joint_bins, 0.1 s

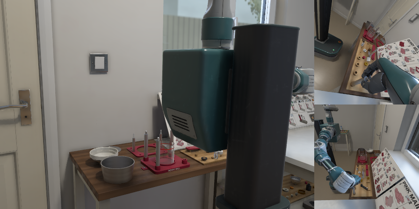R joints 68 79 -75 38 126 -99 -116, 379 -620 125, 0 0 -100, 26 97 0, 7, tips 15 34 124, 23 54 126, 7 57 125, -10 40 61, -21 40 55. Torso joints 673. Base. Camera -461 449 445, 86 -49 -18, -49 -87 2

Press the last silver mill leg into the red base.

128 128 128 128 128 128 128 0 128 128 128 128 128 128 128 128 128 128 128 128 128 128 128 128 128 128 128
